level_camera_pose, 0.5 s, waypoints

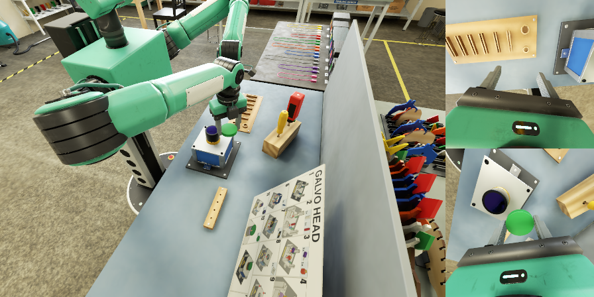R 6 490 518, 1 100 0, 92 -1 38, 59. L 18 535 760, 0 100 0, -57 -1 -82, 80. Base. Camera 666, -2 75 66, 100 3 0
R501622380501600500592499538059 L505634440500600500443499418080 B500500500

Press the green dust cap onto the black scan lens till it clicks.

R486623385500600500590500543049 L505634440501600500443501418080
